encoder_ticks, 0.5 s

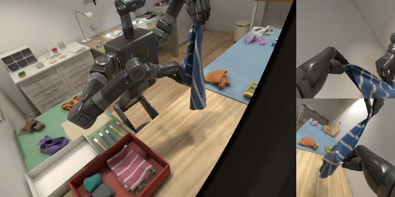R joints 76 54 -50 120 97 -53 -1, 416 -74 1168, 20 43 -88, 36 81 47, 0, tips 13 42 126, 20 51 126, 4 51 127, -12 47 122, -27 49 109. L joints 166 39 -127 112 98 -20 48, 434 32 1377, 49 -41 -77, -58 50 -64, 0, tips 12 -41 125, 19 -51 126, 4 -50 126, -12 -47 122, -27 -49 109. Torso joints 309. Base. Camera 841 -563 1619, -63 44 -64, 68 72 -17
2913,2658,1482,3412,3152,1440,2031,0,13,42,126,20,51,126,4,51,127,-12,47,122,-27,49,109,3934,2491,606,3328,3165,1823,2591,0,12,-41,125,19,-51,126,4,-50,126,-12,-47,122,-27,-49,109,309,0,0,2048

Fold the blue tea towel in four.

2912,2658,1481,3412,3152,1439,2031,18,15,31,124,21,63,125,4,62,125,-13,62,121,-28,63,110,3933,2492,608,3327,3168,1822,2588,0,17,-64,115,19,-36,120,5,-42,122,-12,-47,122,-27,-48,109,309,0,0,2048
